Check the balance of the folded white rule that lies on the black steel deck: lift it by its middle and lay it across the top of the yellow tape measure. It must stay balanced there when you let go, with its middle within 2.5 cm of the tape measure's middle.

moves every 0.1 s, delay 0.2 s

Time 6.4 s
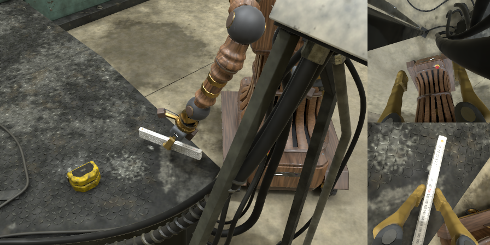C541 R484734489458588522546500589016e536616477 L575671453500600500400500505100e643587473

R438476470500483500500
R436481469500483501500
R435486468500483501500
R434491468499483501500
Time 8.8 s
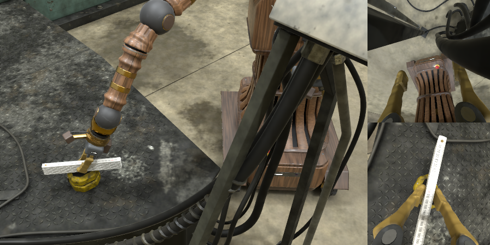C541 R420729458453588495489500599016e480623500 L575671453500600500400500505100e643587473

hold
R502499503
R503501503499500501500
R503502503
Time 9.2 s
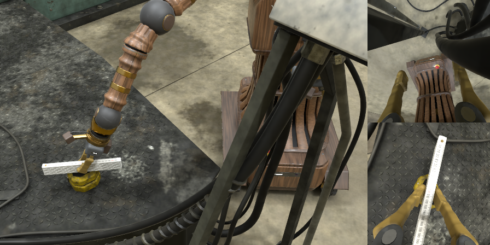C541 R420729457454588495489500599016e480624500 L575671453500600500400500505100e643587473

R503502502
R502502503
R502502503
R502502503
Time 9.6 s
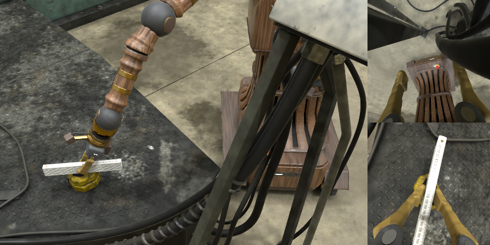C541 R420730457453588495489500599016e481625500 L575671453500600500400500505100e643587473

R503503503
R503503503
R503497503
hold
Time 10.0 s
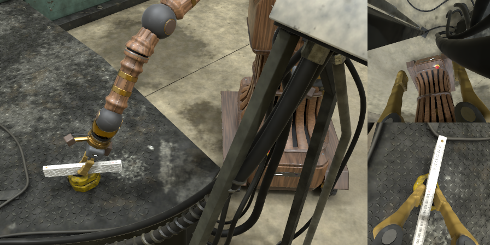C541 R420731457453588495489500599016e481627501 L575671453500600500400500505100e643587473

hold
hold
hold
hold
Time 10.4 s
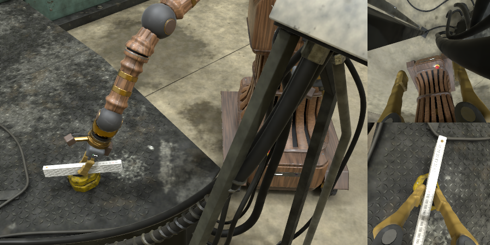C541 R420731458453588495489500599016e481627500 L575671453500600500400500505100e643587473

R503497502500500500529
hold
hold
hold
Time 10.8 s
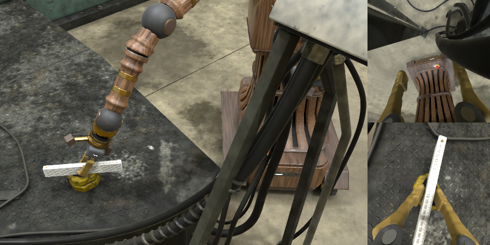C541 R420731458453588495489500599029e481626500 L575671453500600500400500505100e643587473

R503493502499500501528
R505484503
R509471504500499500535
R514454507500499500500
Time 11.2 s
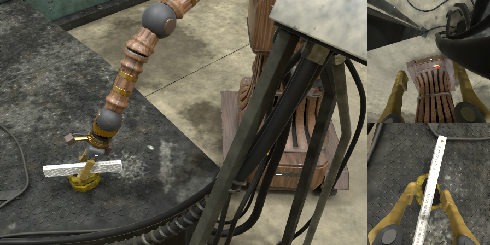C541 R420731458453588495489500599064e481626500 L575671453500600500400500505100e643587473

R519442512500500500513
R523436519
R524438525
R522446526
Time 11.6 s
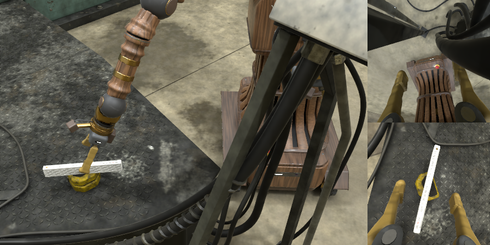C541 R424717459453588494489501599100e482610496 L575671453500600500400500505100e643587473

R518459523
R512475516
hold
hold
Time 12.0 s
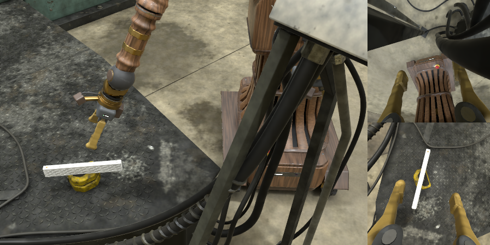C541 R431700466453588494489501599100e491588492 L575671453500600500400500505100e643587473

hold
hold
hold
hold
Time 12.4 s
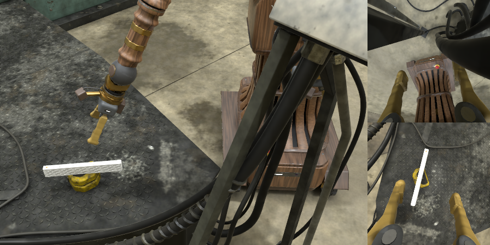C541 R431699467453588494489501599100e493585491 L575671453500600500400500505100e643587473

hold
hold
hold
hold
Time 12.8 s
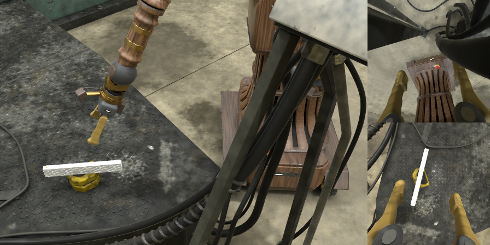C541 R432699467453588495489500599100e493585491 L575671453500600500400500505100e643587473

hold
hold
hold
hold
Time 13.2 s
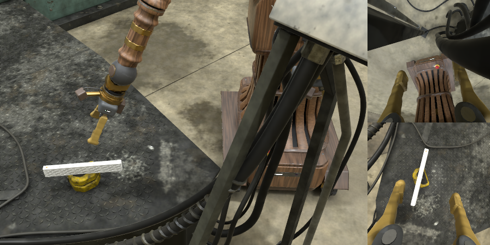C541 R432699467453588495489500599100e493585491 L575671453500600500400500505100e643587473

hold
hold
hold
hold
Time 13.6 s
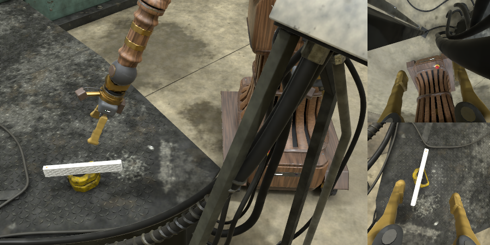C541 R432699467453588495489500599100e493585491 L575671453500600500400500505100e643587473

hold
hold
hold
hold
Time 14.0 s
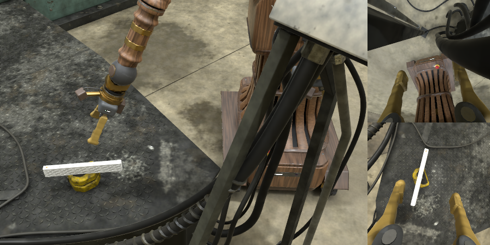C541 R432699467453588495489500599100e493585491 L575671453500600500400500505100e643587473

done
